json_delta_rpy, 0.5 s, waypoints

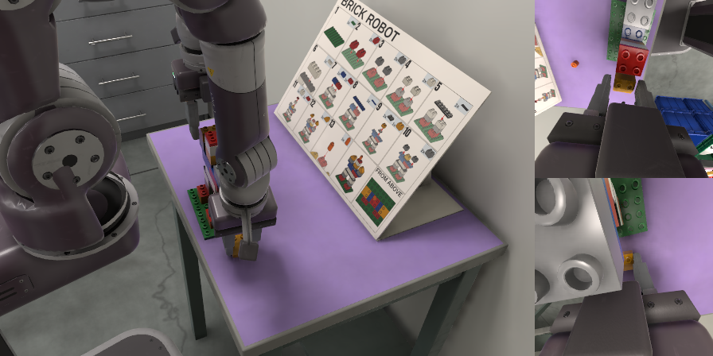R 293 -146 21, 6 20 -98, 95 -32 0, 30. L 332 2 153, 0 1 -100, -96 27 0, 41. Base. Camera 2 -605 649, 45 60 -67, 81 -59 2

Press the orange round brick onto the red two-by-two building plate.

{"right": {"position": {"x": -0.3, "y": -0.5, "z": 58.3}, "rotation": {"roll": 0.0, "pitch": -0.1, "yaw": 0.0}, "grip": 0.22}, "left": {"position": {"x": 32.4, "y": 0.2, "z": 32.6}, "rotation": {"roll": 0.0, "pitch": 0.0, "yaw": 2.8}, "grip": 0.32}, "base": {"forward": -0.1, "left": 0.0, "turn_left": 0.0}}
